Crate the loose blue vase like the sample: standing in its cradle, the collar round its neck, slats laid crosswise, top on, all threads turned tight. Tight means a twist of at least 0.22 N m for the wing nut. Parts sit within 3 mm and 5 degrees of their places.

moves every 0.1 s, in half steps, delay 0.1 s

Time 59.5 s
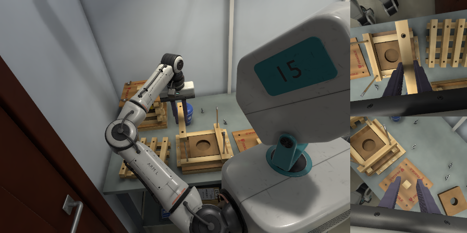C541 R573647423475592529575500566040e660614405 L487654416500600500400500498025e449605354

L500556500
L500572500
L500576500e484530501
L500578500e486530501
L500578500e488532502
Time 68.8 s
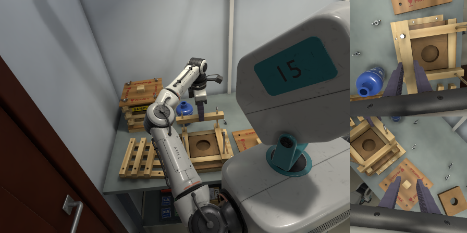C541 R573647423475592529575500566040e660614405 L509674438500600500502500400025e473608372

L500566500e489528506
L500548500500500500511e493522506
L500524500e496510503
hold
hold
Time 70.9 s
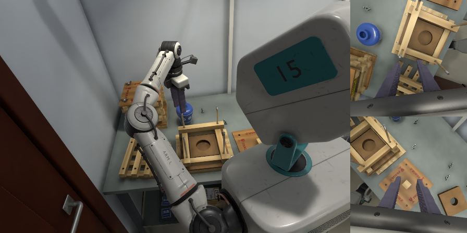C541 R573647423474592529575500566040e660614405 L485648430500600501552501415042e462597359

L441500479500464500500
L441500479500464500500
L441502479500462500500
L443508481498464500500
L445530481498464500500
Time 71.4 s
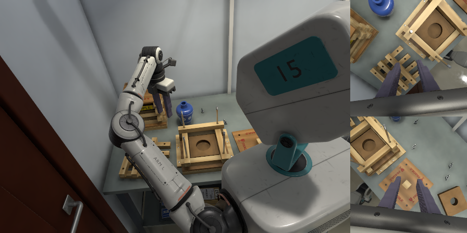C541 R573647423474592529575500566040e660614405 L469648424500600500579500439042e453597352

L447558482500464500500e463514471
L454582483500470500500
L460594486500476500500
L463602489500478500500
L465602489500478500500e473534487
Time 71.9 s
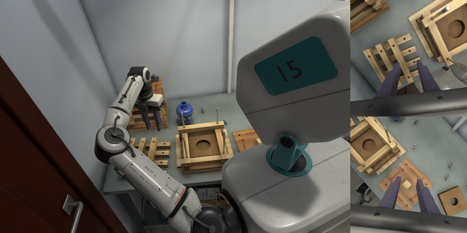C541 R573647423474592529575500566040e660614405 L456663420500600500593500464042e443603345

L465600487500478500500e475534489
L467596488500478500500e478534492
L474580491500482500500
L480558494500488502500
L489530496500494502500
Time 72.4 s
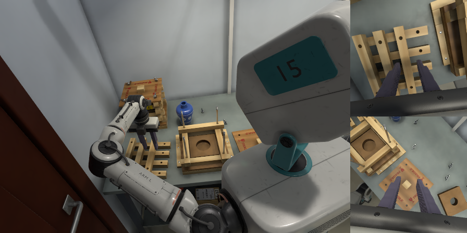C541 R573647423475592529575500566040e660614405 L446692417500600500599500486042e437613343

hold
hold
hold
hold
L500516500
L498530500
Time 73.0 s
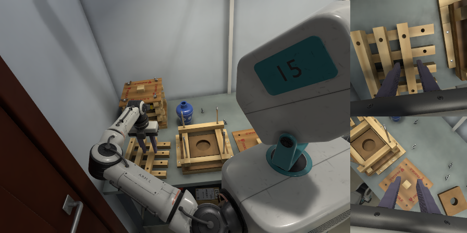C541 R573647423475592529575500566040e660614405 L444696416500600500599500489042e436614343

L498532498
L500522498
L500512500
hold
hold
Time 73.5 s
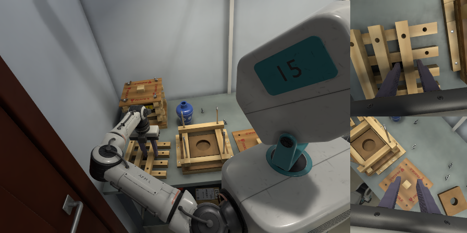C541 R573647423475592529575500566040e660614405 L444702416500600500599500489042e435617343

L500498500500498500460
L500498500500498500460
L500500500500500500460
hold
L500500500500500500470
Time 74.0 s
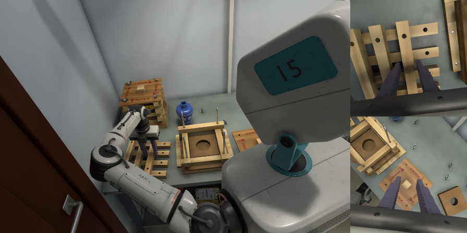C541 R573647423475592529575500566040e660614405 L444702416500600500599500489040e435617343

hold
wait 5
L504468499500502500500
L508434498500504500500e506468491
L522412498500514500500e510458490
L538404494500524498500e513458491
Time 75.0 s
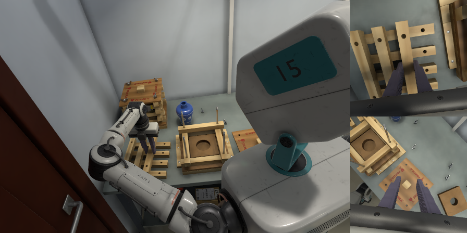C541 R573647423475592529575500566040e660614405 L445695416500600500599500488025e436614342

L545400493500528498500
L545400491500528500500
L545400491498528500500
L547402492498530500500e527460503
L551412492500532500500e527460503
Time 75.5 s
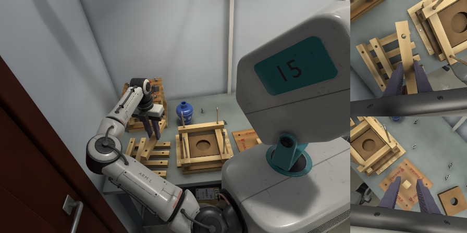C541 R573647423475592529575500566040e660614405 L456668414500600500593500463025e440603340

L555424491500536500500e525466503
L557446490500538500500
L559470490500536498500
L559488490500536498500
L559498490500538500500
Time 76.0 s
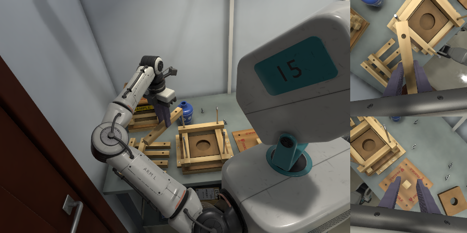C541 R573647423475592529575500566040e660614405 L472650411500600500575500434025e446595341

L559504490500538500500
L559504490500538500500e515494513
L559502490500538498500e517492513
L559500490500536500500e517494515
L559502490500536500500e518496517
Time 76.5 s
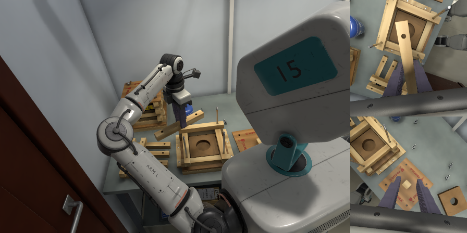C541 R573647423475592529575500566040e660614405 L488650408500600500546500411025e449594345

L559504490500538500500e518496519
L559502490500538498500e518498519
L555502491500536498500e520498518
L545502491500530500500
L533502493500520500500
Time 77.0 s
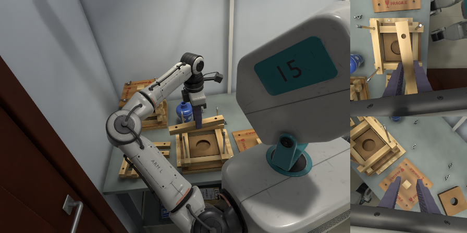C541 R573647423475592529575500566040e660614405 L505651405500600500512500401025e455593350

L518500498500510498500
hold
L500500500500500500500
hold
L500498498
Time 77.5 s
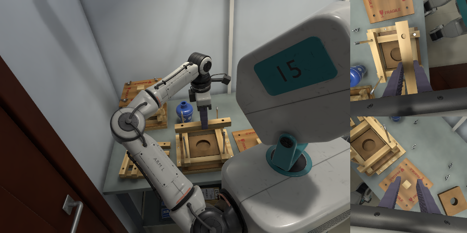C541 R573647423475592529575500566040e660614405 L509651405500600500502500400025e457593351

L500500488
L499502476
L500504469
L500506471
L501508484
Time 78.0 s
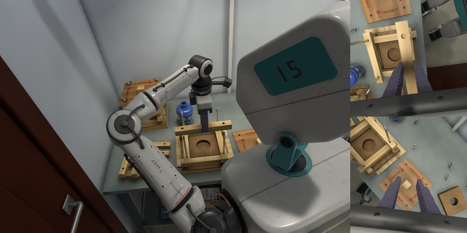C541 R573647423474592529575500566040e660614405 L509652400500600500502500400025e454593349

L501510496
L500512500
L500518500
L500540500e497508505
L500562500e493514507
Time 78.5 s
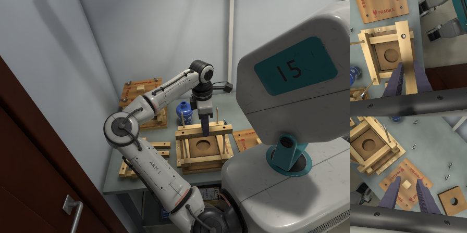C541 R573647423475592529575500566040e660614405 L509655398500600500502500400025e453594349

L500574500e490524512
L500582500e491530516
L500584500e493530518
L500582500e493530518
L500566500
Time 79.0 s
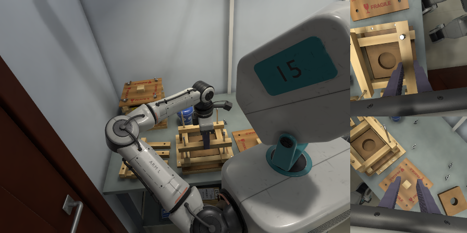C541 R573647423475592529575500566040e660614405 L509676398500600500502500400025e450601352

L500546500500500500511
L500524500
hold
hold
hold
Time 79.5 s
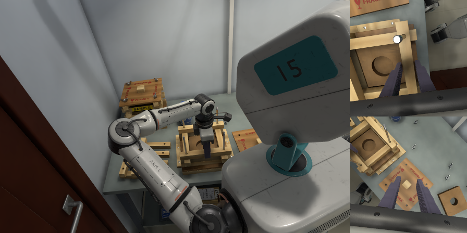C541 R573647423475592529575500566040e660614405 L509687398500600500502500400036e450605355

hold
L496468501500500500506
L492436502500496500500
L484414503500492500500e501464473
L479404506500490500500e504460471
L477398507500488500500e505464473
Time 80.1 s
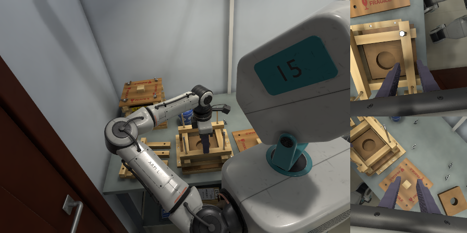C541 R573647423475592529575500566040e660614405 L508675398500600500505500400042e449601351

L473400508500486500500e505470476
L461412508500480500500e503476477
L447430513500472500500e498482478
L438460515498466502500e492492481
L432488516498464502500e487502484
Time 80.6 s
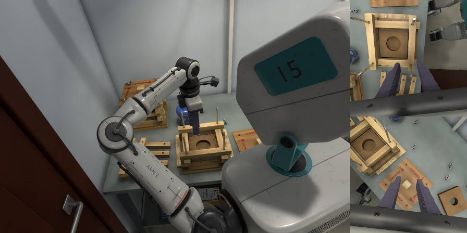C541 R573647423474592529575500566040e660614405 L498650401500600500523500403042e449593344

L430500518500464500500e483508485
L430500518500464500500e483508485
L430502516500464502500e487506488
L430502518500464502500
L430500518500464500500
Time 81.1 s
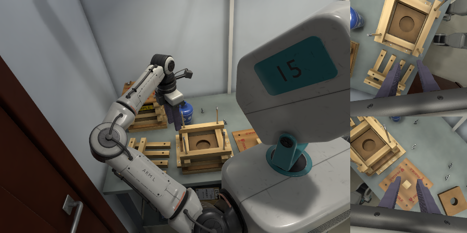C541 R573647423474592529575500566040e660614405 L478648405500600500555500416042e445595340

L430500518500464500500
L432500516500464502500
L432502516500464502500
L432504518500464502500e498504502
L430510518500466502500e499504504
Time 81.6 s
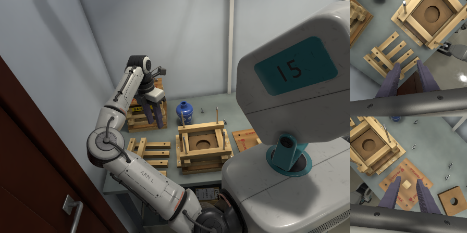C541 R573647423474592529575500566040e660614405 L459648410500600500580500441042e443598339

L436536517500468502500e493516504
L442566514500470500500e484528501
L451586512500474500500e480534500
L461594510502480502500e478538500
L465598509500482502500e480542502
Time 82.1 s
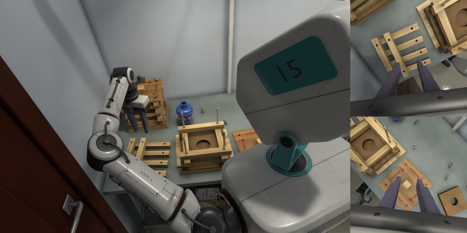C541 R573647423475592529575500566040e660614405 L442661415500600499594499467042e440603340

L465598509500482500500e485538505
L465598509502482500500
L467592507502482500500
L473576506500486500500
L481554506500490502500
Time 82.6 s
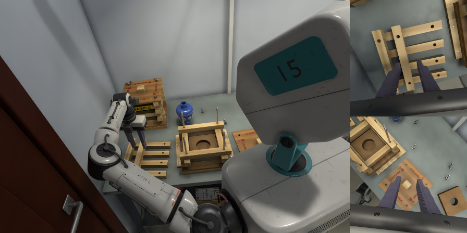C541 R573647423474592529575500566040e660614405 L433688417500600500599499484042e436615342

L491528504
hold
hold
hold
hold
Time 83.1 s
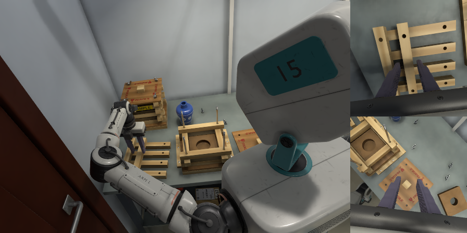C541 R573647423475592529575500566040e660614405 L430696418500600500599500489042e435618343

L500516500
L498530500e501506504
L498532498
L500522500
L500512500
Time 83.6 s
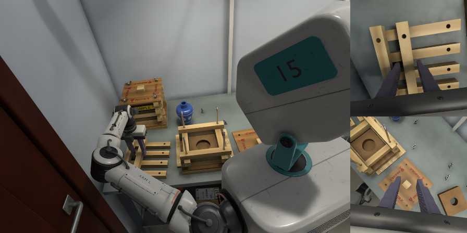C541 R573647423475592529575500566040e660614405 L430701418500600500599500489042e435619344

hold
L500500500
L502500500500500500460
L500500500500500500460
L500500500500500500460
L500500500500500500460
hold
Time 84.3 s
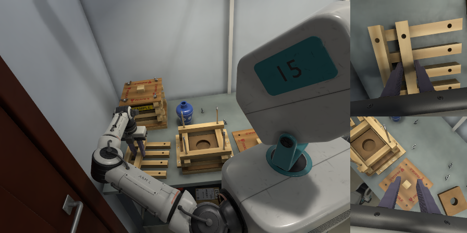C541 R573647423475592529575500566040e660614405 L430702418500600500599500489025e435620344

hold
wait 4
L504468499
L513438502500498500500
L541424502500496500500
L568428502500496498500e514460499
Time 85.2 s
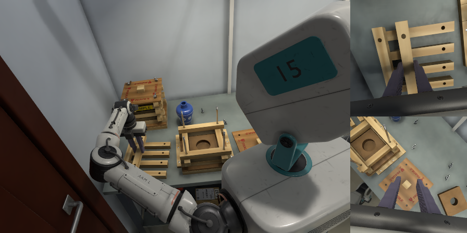C541 R573647423475592529575500566040e660614405 L432694418500600500599500490025e435618343

L580428502500496500500e519456504
L582430502498494500500e524456507
L582430504498494498500e527460511
L582430504500494498500e529462512
L582430504500494500500e533462512
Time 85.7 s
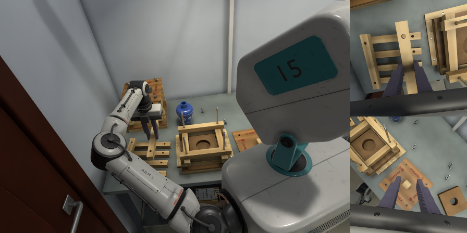C541 R573647423475592529575500566040e660614405 L454674419500600500600500495025e441606344

L582430504500494500500e536462515
L580430504500494498500e540462516
L576434503500496498500
L564446501500496498500
L547460503
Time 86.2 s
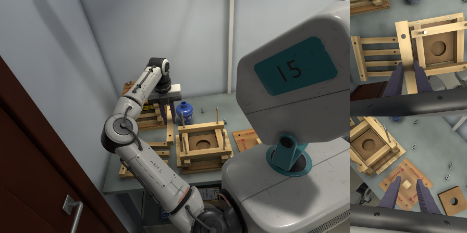C541 R573647423475592529575500566040e660614405 L476655419500600500600500500025e451596348

L525480501500498500500
L506494501
hold
hold
L512502500
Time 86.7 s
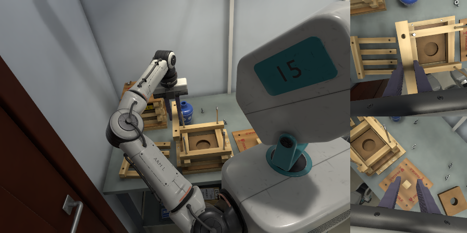C541 R573647423475592529575500566040e660614405 L481651419500600500600500501025e455593350

L525502501
L529502500
L527504501
L516508501
L504510501
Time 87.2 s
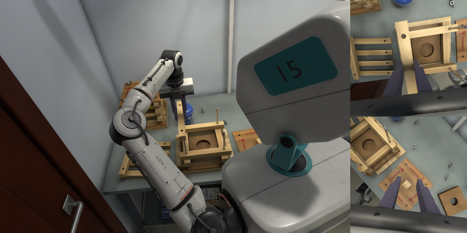C541 R573647423475592529575500566040e660614405 L486652420500600500600500502025e457593351

L500512500
L500518500e498500500
L500534500e496504501
L500550500e491514504
L498562498e487520507
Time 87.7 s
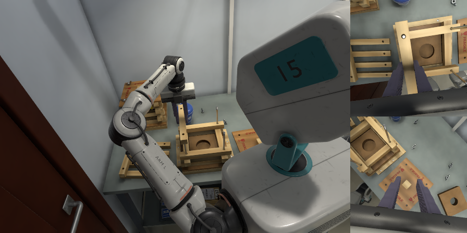C541 R573647423474592529575500566040e660614405 L487659420500600500600500501025e456594351

L498566500e487522507
L500568500e487524509
L500566500e490522510
L500552500
L500534500500500500511
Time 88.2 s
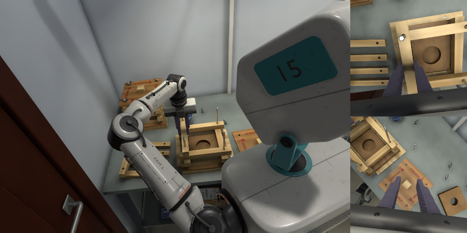C541 R573647423474592529575500566040e660614405 L487677420500600500600500501025e453600353

L500518500
hold
hold
hold
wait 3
L492470500500500500506
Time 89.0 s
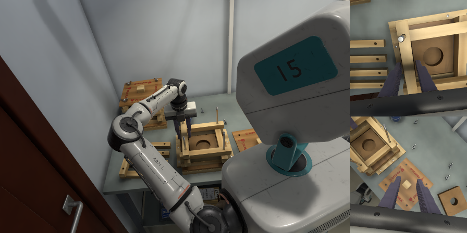C541 R573647423475592529575500566040e660614405 L487680420500600500600500501036e452602354

L477444499
L447450499500502500500
L416472499500506500500e476500474
L402494500500506500500e472508475
L400514500500504500500e469520478
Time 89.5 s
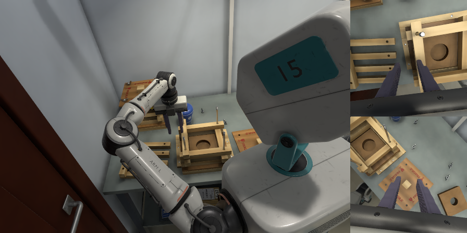C541 R573647423474592529575500566040e660614405 L476671420500600500600500499042e448600349

L402534500500504500500e468530484
L404544499500504500500e471532488
L406548499500504502500e476532491
L406548499500506502500e478534492
L406546501e481536498
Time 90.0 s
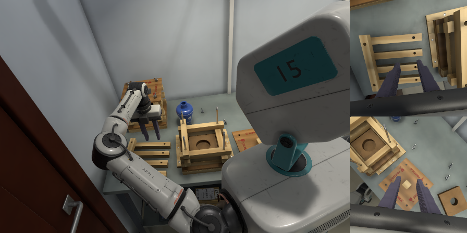C541 R573647423474592529575500566040e660614405 L449679419500600500600500495042e440608345

L406546501500504502500e486534501
L408546500500506502500e491534504
L410544500e494538509
L426536499500504502500e498530511
L447526501e502520510
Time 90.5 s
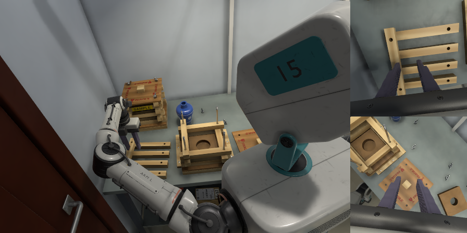C541 R573647423474592529575500566040e660614405 L423692419501600499600499490042e437618346

L474512501
L492504500
hold
hold
L500516500
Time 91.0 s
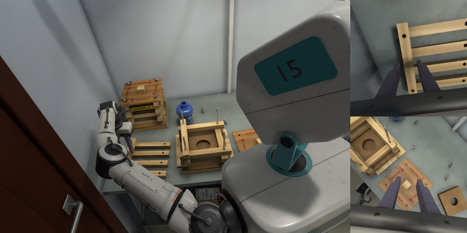C541 R573647423475592529575500566040e660614405 L416696419500600500599500489042e437621348

L500532500
L500532500
L500522498
L500510500
L500504500
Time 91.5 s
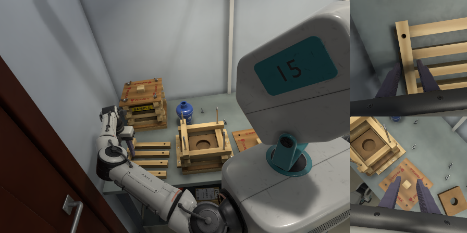C541 R573647423475592529575500566040e660614405 L415702419500600500599500489042e436624348

hold
L500500500500500500460
L500500500500500500460
L500500500500500500460
hold
L500500500500500500474
hold
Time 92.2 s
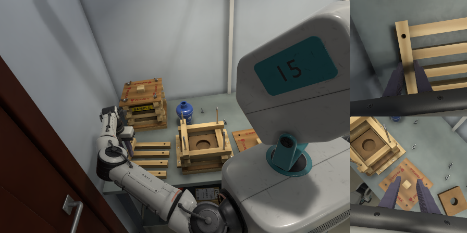C541 R573647423475592529575500566040e660614405 L415702419500600500599500489025e436624348

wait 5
L504470499
L512442500
L539430500e504460489
L566434501500498498500e507452486
L578436502500496498500
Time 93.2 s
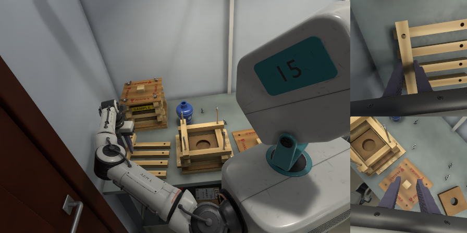C541 R573647423475592529575500566040e660614405 L419692419500600500599500489025e436619346

L582438502
L582438500500498500500
L582438500500496498500
L582438502e524462505
L582438502498498498500
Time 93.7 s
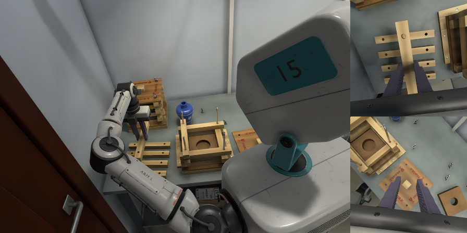C541 R573647423475592529575500566040e660614405 L442675419500600500600500492025e439608344

L582438500498498500500
L582438502500498500500
L580438502500496500500
L582442502e539464512
L588452500500498498500e542466514
